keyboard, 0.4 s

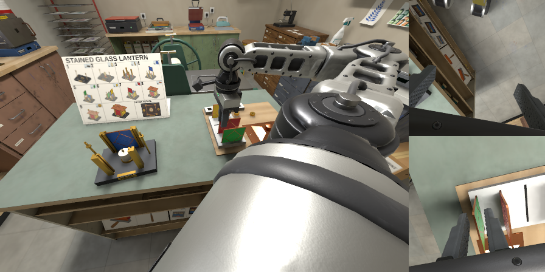R 64 315 371, 0 100 0, -20 0 98, 22. L -247 160 -80, 0 100 0, -60 0 -80, 110. Base. Head -53 47. Camera 460, 0 73 69, 100 0 0

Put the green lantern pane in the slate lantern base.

R> d30 f13 w2
